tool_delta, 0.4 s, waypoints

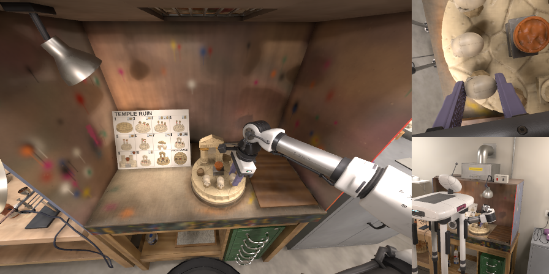R 111 456 344, -20 98 -2, -13 -1 99, 40. Base. Head -2 36. Camera 1434, 0 59 80, 100 0 0

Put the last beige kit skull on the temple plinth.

R498500508500500500510
